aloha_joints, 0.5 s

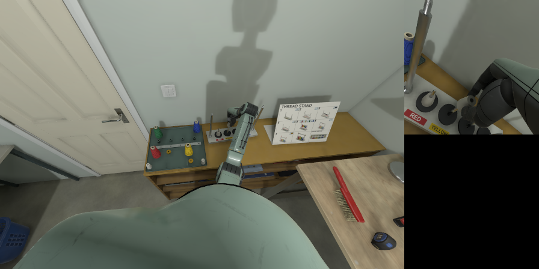R joints -2 32 80 20 -80 -31, 750 105 154, 1 1 -100, 81 58 1, 10, tips 20 36 148, 21 75 150, 8 54 76, -13 52 68. Torso joints 744. Base. Head 24 54. Camera 97 30 865, 54 24 -81, 41 -91 0
[-0.028, 0.563, 1.404, 0.353, -1.405, -0.549, 0.09, 0.020, 0.036, 0.148, 0.021, 0.075, 0.150, 0.008, 0.054, 0.076, -0.013, 0.052, 0.068, 0.744, 0.000, 0.000, 0.000, 0.420, 0.937]

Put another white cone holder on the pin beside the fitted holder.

[-0.032, 0.558, 1.384, 0.352, -1.379, -0.554, 0.00, 0.022, 0.049, 0.145, 0.023, 0.063, 0.147, 0.008, 0.054, 0.076, -0.013, 0.051, 0.068, 0.744, 0.000, 0.000, 0.000, 0.420, 0.937]
